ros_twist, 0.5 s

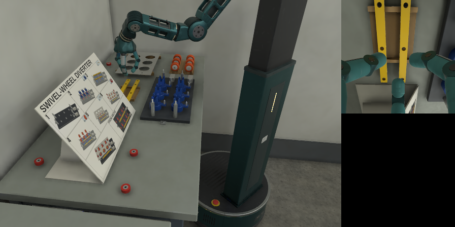R 336 444 131, 0 -1 -100, -97 -23 0, 36, tips 0 -27 152, 22 13 153, -23 13 152. Base. Camera -655 1026 632, 64 -54 -55, -65 -76 1

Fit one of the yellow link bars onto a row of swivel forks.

twist: {linear: {x: 0.065, y: 0.002, z: -0.070}, angular: {x: 0.00, y: 0.00, z: 0.92}}
gripper: {position: 0.036}
thumb: {thumb_x: 0.000, thumb_y: 0.000, thumb_z: 0.000}
index: {index_x: 0.000, index_y: 0.000, index_z: 0.000}
middle: {middle_x: 0.000, middle_y: 0.000, middle_z: 0.000}
cmd_vel: {linear: {x: 0.000, y: 0.000}, angular: {z: 0.000}}
